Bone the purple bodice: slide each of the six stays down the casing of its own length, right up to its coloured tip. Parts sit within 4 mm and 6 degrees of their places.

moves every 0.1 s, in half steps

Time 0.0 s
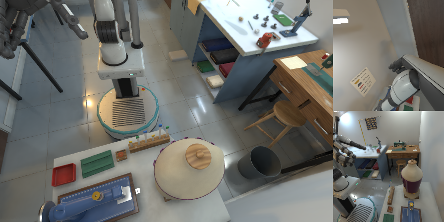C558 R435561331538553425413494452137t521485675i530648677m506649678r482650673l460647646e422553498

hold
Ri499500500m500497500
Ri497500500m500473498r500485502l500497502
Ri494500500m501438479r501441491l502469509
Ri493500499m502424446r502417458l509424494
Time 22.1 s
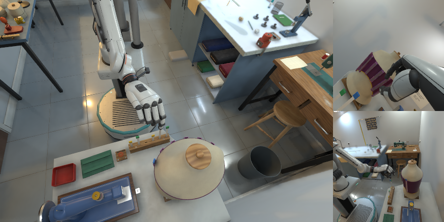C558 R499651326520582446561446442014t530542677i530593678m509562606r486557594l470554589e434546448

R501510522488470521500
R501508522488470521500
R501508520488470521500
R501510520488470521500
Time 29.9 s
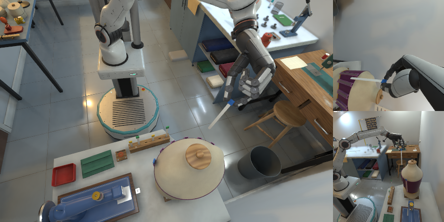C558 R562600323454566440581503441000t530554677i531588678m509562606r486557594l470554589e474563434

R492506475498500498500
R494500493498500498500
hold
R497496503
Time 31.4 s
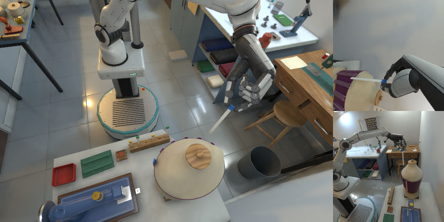C558 R562601319454566440581502441000t530554677i531588678m509562606r486557594l470554589e475564432

R510502471
R509500475
R506498482
R504498483
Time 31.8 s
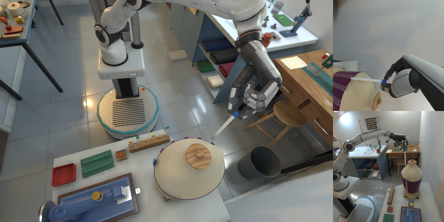C558 R564602314454566440581502441000t530554677i531588678m509562606r486557594l470554589e479570427

R503500487
R502500489
R499500494
R497500497
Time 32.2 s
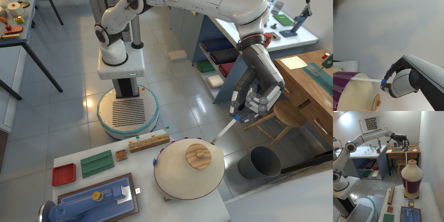C558 R565602311454566440581502441000t530554677i531588678m509562606r486557594l470554589e481572425

R495502497
R497504497
R497504497
R497504497
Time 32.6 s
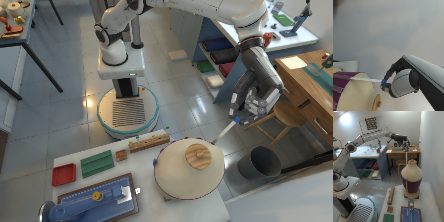C558 R565604310454566440581502441000t530554677i531588678m509562606r486557594l470554589e481573425

R495502497
R496502499
R496504501
R497506503
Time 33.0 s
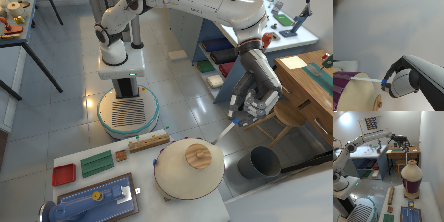C558 R565605309454566440581502441000t530554677i531588678m509562606r486557594l470554589e481573425

hold
hold
hold
R497498503
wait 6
R497496503
hold
R497496503
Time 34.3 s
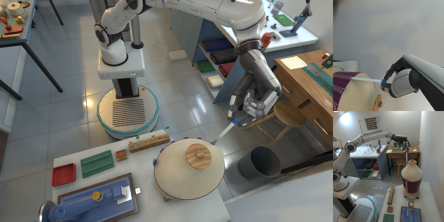C558 R564606310455566440581502441000t530554677i531588678m509562606r486557594l470554589e481572425

hold
hold
R495506503498500498500
R491516504
R487526507497498497500
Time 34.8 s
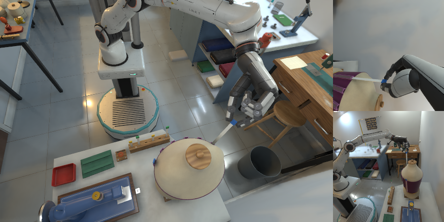C558 R564608310455565439581500441000t530554677i531588678m509562606r486557594l470554589e479571426

R487536505497498495500
R486556503497498497500
R487576499
R488592494
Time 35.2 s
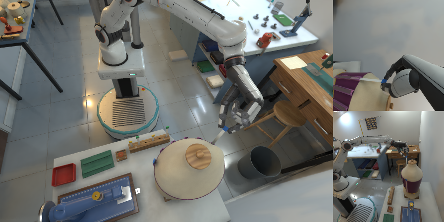C558 R561622310457565437581498442000t530554677i531588678m509562606r486557594l470554589e476567428

R488594494
R488590494
R490584494
R493564497
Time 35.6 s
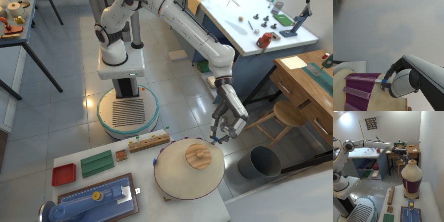C558 R560642308457565438581498442000t530554677i531588678m509562606r486557594l470554589e477569425

R494542501
R497518503
hold
Rt499498501
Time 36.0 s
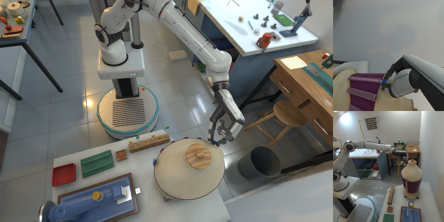C558 R560646308457565437581498442000t530554677i531588679m509562606r486557594l470554589e478570425

Rt500497501
Rt504495500i500503500
Rt505497499
Rt503497499
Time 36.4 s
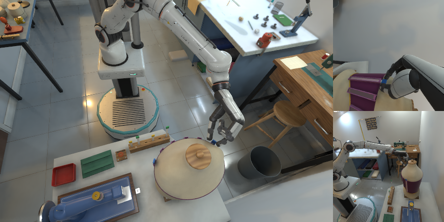C558 R560646308457565437582498442006t533549677i531590678m509562606r486557594l470554589e478570425

Rt500494500i500503500
Rt498493500
Rt497495500
Rt497498500
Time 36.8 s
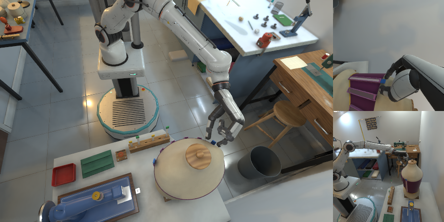C558 R560646308457565437582498442014t531542677i531593678m509562606r486557594l470554589e478570425

hold
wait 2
R504482518500498500500
R506470536500496502500
R490474547500486508500
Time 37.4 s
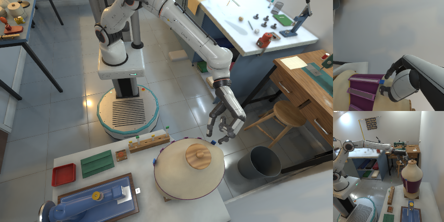C558 R561643312458565437583498444014t530542677i531593678m509562606r486557594l470554589e477568427

R466492547501476512500
R444504544503470514500
R433512538505468513500
R424520536505468513500
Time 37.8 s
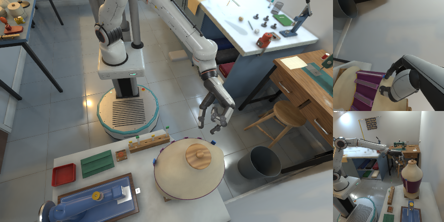C558 R552643320466562429592507462014t530542677i531593678m509562606r486557594l470554589e465558434

R420524537505468511500
R412526537506466509500
R408528536508466508500
R401532535508468506500
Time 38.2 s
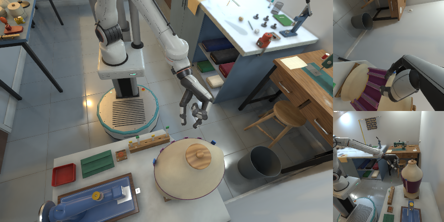C558 R535648328481562424598515488014t530542677i531593678m509562606r486557594l470554589e449550441

R400534531505470503500
R398536529506472501500
R394542528508474498500
R393546525508476498500
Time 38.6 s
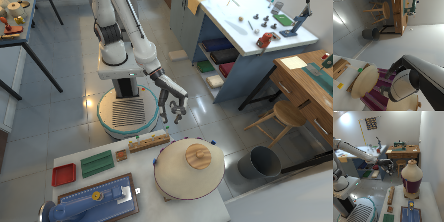C558 R515654334498564423598515510014t530542677i531593678m509562606r486557594l470554589e437546448

R393544516507478496500
R395542510509482494500
R394544502509484494500
R396544493508486492500
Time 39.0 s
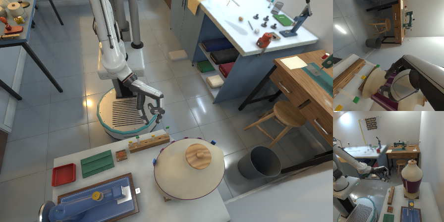C558 R494663337513567427596510527014t530542677i531593678m509562606r486557594l470554589e432546447

R403544487508488490500
R419548479506490490500
R438548473504492491500
R468544468503496495500
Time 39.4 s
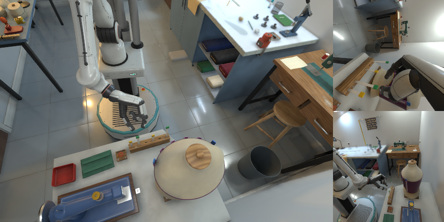C558 R478673333526568432594500535014t530542677i531593678m509562606r486557594l470554589e429550432

R490538467502500498500
R505532470
R509526475
R505514487
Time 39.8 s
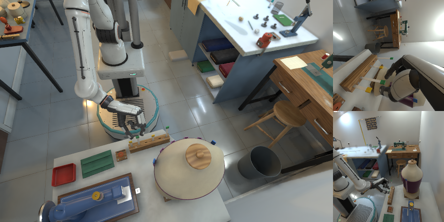C558 R477680327527568432593498536014t530542677i531593678m509562606r486557594l470554589e429554422

hold
hold
hold
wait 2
R500500500
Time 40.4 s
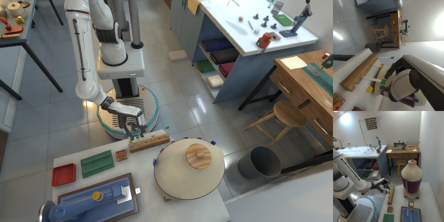C558 R478681326527568432594499535014t530542677i531593678m509562606r486557594l470554589e429555421

hold
hold
R500498502
hold
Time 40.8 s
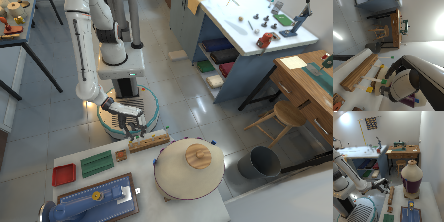C558 R478681325527568432594499535014t530542677i531593678m509562606r486557594l470554589e429555421

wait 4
Rt498505501i500497500
Ri500495499
Rt499506500i500495499
Rt501508499i500494499
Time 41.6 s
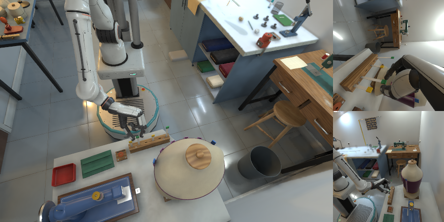C558 R478681325527568432594499535007t528547678i531589678m509562606r486557594l470554589e429555421

Ri500495499
Ri500495499
Rt501506499i500494499
Rt502508499
